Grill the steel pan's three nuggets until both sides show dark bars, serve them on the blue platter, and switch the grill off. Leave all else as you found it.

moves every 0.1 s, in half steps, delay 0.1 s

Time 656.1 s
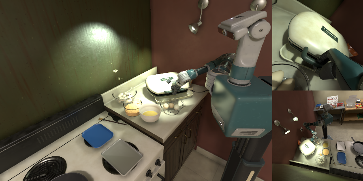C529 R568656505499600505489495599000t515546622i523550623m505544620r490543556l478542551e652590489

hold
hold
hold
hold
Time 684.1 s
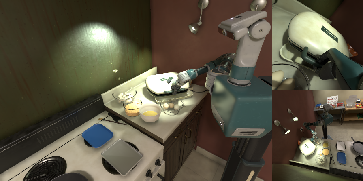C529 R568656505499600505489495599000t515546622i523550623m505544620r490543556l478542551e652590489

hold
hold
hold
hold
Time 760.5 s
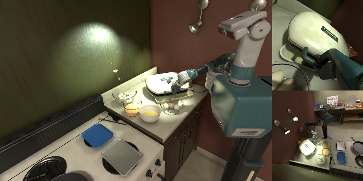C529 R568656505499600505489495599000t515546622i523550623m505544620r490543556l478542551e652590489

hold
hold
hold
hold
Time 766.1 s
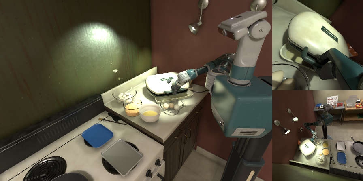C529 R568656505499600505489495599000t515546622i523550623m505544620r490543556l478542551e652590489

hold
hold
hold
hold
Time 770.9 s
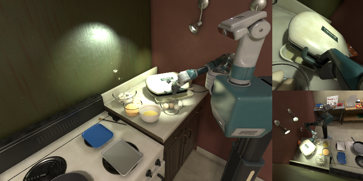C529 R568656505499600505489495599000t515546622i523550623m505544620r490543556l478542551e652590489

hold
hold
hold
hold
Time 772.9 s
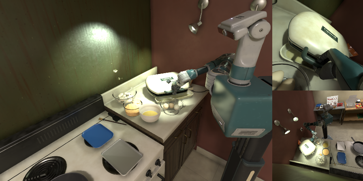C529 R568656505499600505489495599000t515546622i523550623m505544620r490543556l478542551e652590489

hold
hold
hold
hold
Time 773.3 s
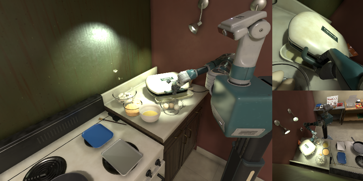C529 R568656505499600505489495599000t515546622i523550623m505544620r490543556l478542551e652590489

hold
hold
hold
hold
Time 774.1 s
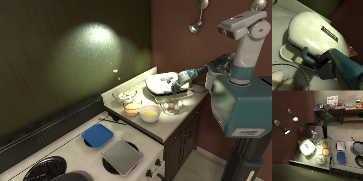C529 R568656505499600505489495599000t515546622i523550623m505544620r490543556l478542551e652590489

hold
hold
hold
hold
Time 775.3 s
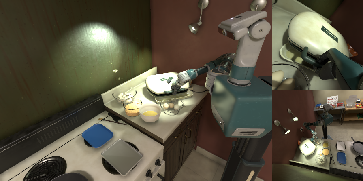C529 R568656505499600505489495599000t515546622i523550623m505544620r490543556l478542551e652590489

hold
hold
hold
hold
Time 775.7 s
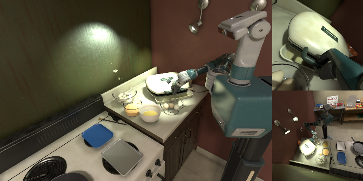C529 R568656505499600505489495599000t515546622i523550623m505544620r490543556l478542551e652590489

hold
R504484499
R504464499
R502440502498500500500
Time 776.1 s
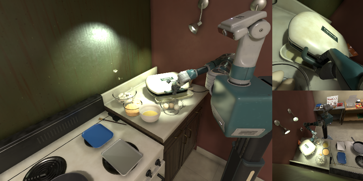C529 R568655505499600505489495599000t515546622i523550623m505544620r490543556l478542551e653590488

R501422504
R500408508498500500500e512508491
R497396515e506510499
R497394521e495508503
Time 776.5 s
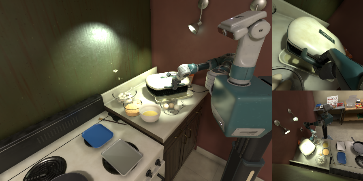C529 R568640506499600503490497599000t515546622i523550623m505545620r490543556l478542551e655591487

R496394526e488504511
R493398530504500501500e481500517
R492402535511500502500
R490402539513500503500e484468510
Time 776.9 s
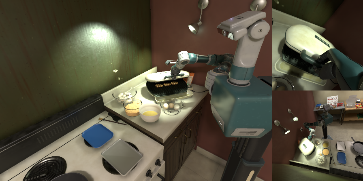C529 R567620513500600504490496599000t515547622i523550623m505545621r490543556l478542551e651591490

R489406543515500503500
R489408550515500505500e489460507
R487410552516498507500e485472507
R489420550514498507500
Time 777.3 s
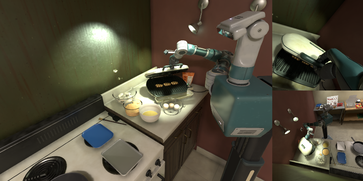C529 R564604524498599512490488599000t515547622i523551624m505545621r490543556l478542551e647583492

R489434542512498508500
R491450533510500506500
R495462522510500506500
R496474509
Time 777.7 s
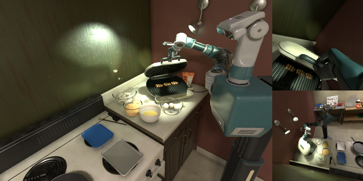C529 R562593533495598517490483598000t515547622i523551624m505545621r490543556l478542551e644582494

R498482500
hold
hold
R497478505505498503500
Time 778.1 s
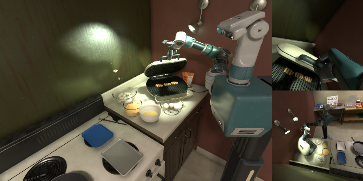C529 R562592534495598518490482598000t515547622i523551624m505545621r490543556l478542551e644582494

R494466520507498505500
R490452539510498506500
R486444555512498508500
R484436571517498511500i494476485
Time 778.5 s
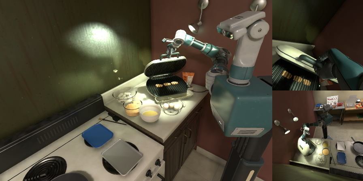C529 R561587540492598520490479597000t515547622i523551624m505545621r490543556l478542551e641582496

R482436582519498512500
R481438586521498512500
R481438588521498510500
R482446590523498509500
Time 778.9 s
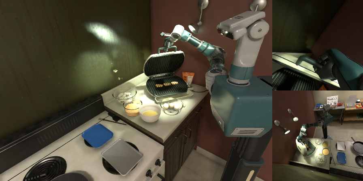C529 R556576560486594531490468594000t515547622i523551624m505545621r490543556l478542551e634582499

R481454595523498511500
R481466597523496511500
R482474599521496512500
R482482599523498511500
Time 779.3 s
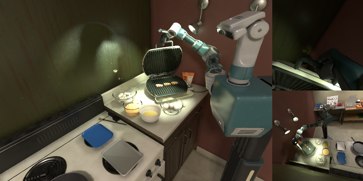C529 R551571581479589541490457590000t515546622i523551624m505544620r490543556l478542551e626583502

R482490601523498511500
R483496598523496509500
R485502596521496510500
R489504585521496510500
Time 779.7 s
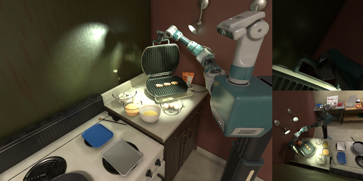C529 R547572601474582550491446584000t515546622i523551624m505544620r490543556l478542551e616585505

R491506570518498508500
R495504548513498505500
R499500531509498504500m499489492
R503496514
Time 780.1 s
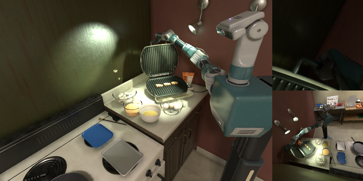C529 R544575614470577556491439579000t515545622i523551623m505544620r490543556l478542551e608587506

hold
hold
hold
R505496495t498516493i497487494m500494496
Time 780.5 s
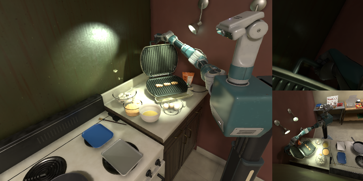C529 R544575615470576557491438578000t515545622i523551623m505543620r490543556l478542551e607587506

Rt499500500i500499500m500499500
Rt500499500i500501500m500501500
Rt500501499i500502500m500502500
R506492488t499502498i500502500m500503500
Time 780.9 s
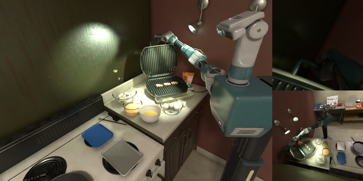C529 R544576616469576557492438578000t516538624i523552624m505544621r490543556l478542551e607587506

Rt499503498i500503500m500504500
Rt499496499i501510501m501516503r500498502l501498502
Rt499486500i501516502m501522503r500498506l500499503
Rt499480500i501518502m502530503r500499505l501498506
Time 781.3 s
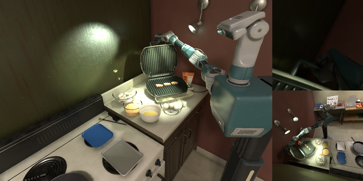C529 R545575615469576557492438578007t515535623i523559624m505555623r490541557l479541552e608587506

Rt500486501m502525500r500499503l500499505
Rt500494501i500506500m501518499r500500502l500500503
Rm500501500r500500502l500500502
Ri500500499m499491501r500500502
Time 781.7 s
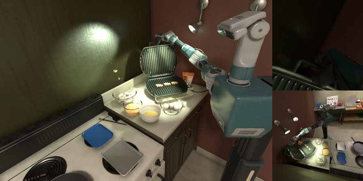C529 R544575615469576557492438578045t515520624i524574626m507585624r490540562l478540557e607587506

Rt501500500m499489501r500500502
Rr500500502l500500501
Rr500500502
Rr500500502
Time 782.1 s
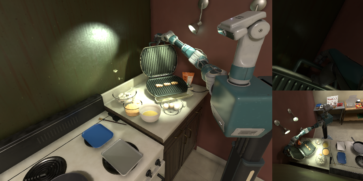C529 R544575615469576557492438578038t515521624i524573625m506574625r490540565l478540559e607587506

R503496493t500496500i500503500m500502500
R509482484
R516468470t500495500
R522464444496500501500t500498500l501499500
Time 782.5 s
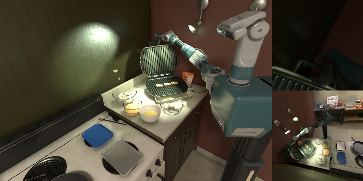C529 R545572613469576557491438578044t515517624i524576625m506576625r490540566l478540559e609586506

R523474421492500502500e564490492
R519492403490500500500t500501500
R513514394485498499500
R507536396485498495500
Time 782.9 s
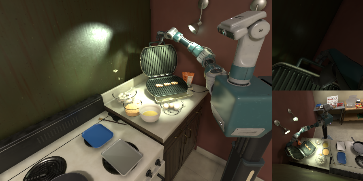C529 R549571593469580551491444582044t515517624i524576625m506576625r490540566l479539559e625584503

R503550399484498493500
R499560406484498491500
R496566411485500489500
R493572413487500489500
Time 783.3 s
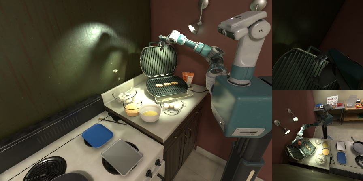C529 R549584574474586544488452587044t515517624i524576625m506576625r490540566l479539559e636582498

R491576416487500489500
R493576417487498489500
R494576419487498487500
R492578422487500487500e509500496
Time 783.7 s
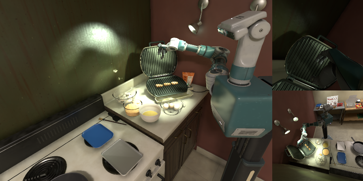C529 R548598560480591538485459590044t515517624i524576625m506576625r490540566l479539559e641580495

R491582424487500487500e502502500
R491588434487500489500e497506503
R493594444485500489500
R493600459485500489500
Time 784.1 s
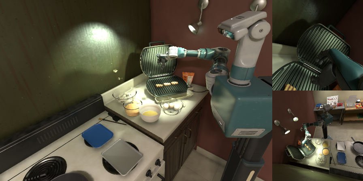C529 R547618545488595528482470594044t515517624i524576625m506576625r490540566l479539559e641581496

R493604471485500487500
R494604485487500487500
R495600497488500491500
R497582505490500492500
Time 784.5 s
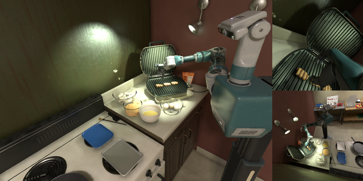C529 R546637543496598520480479596044t515517624i524576625m506576625r490540566l479539559e636581498

R499556504493500495500
R500528502
hold
R500498498500500500500
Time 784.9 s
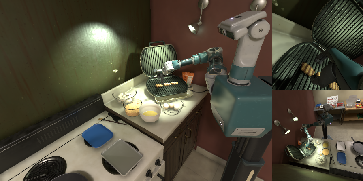C529 R546645544498599517480483596044t515517624i524576625m506576625r490540566l479539559e633581499

hold
R500498498
hold
hold
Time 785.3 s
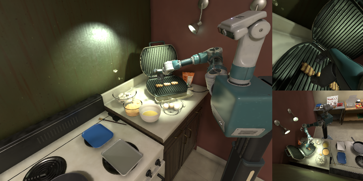C529 R546645544498599517480483596044t515517624i524576625m506576625r490540566l479539559e633581499

R500498500
hold
hold
hold
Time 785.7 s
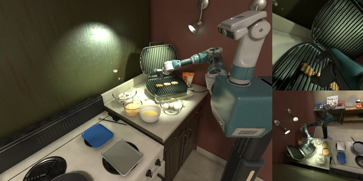C529 R546645544498599517480483596044t515517624i524576625m506576625r490540566l479539559e633581499

R491524496498504500500
R483548496498508500500
R483560498498508500500
R491552504
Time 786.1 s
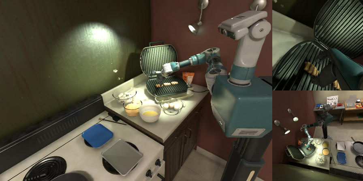C529 R543652544498599516483484597044t515517624i524576625m506576625r490540566l479539559e628583501

R498530502
hold
R503500495
hold
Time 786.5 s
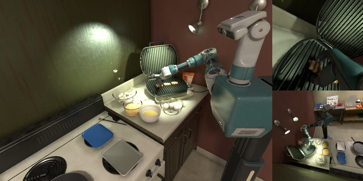C529 R543656544498599516484484597044t515518624i524576625m506576625r490540566l479539559e626583502

hold
Rt500505500i500495500m500495500
Rt500511500i500490500m500489500
Rt500511500i500489500m500489500
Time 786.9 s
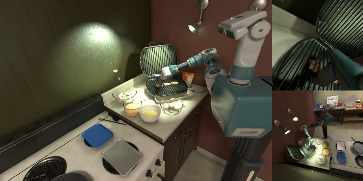C529 R543656544498599515484485597031t515523624i524570625m506569625r490540566l479539559e626583502

Rt500501500i499500500m500499500
Rt500506499i499498500m500498499r500500499l500501499
Rt501512497i499495499m500495498r500500497l500500497
R502496498t501513497l501500497
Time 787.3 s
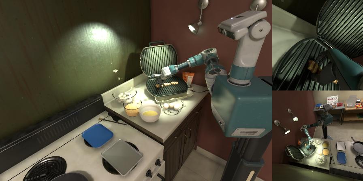C529 R543656544498599515484485597026t515527624i523568625m506567625r490540565l479539558e626583502

R501486496r500500497l501500497
R501470494i500496499m500496499r500500497l501501498
R500454490l500500498
R502448489r500500497l500500498e513500495
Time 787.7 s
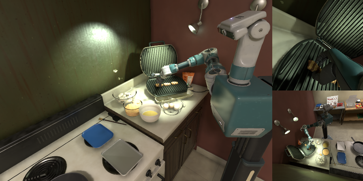C529 R543652544498599516484484597021t516530623i524566625m506565625r490540561l479540555e628582501

R502448489t500508498i499495499l500500498e513502495
R502462491m500496499r500501497l500501498e514506497
R503480495l500501498e508504498
Rr500501498
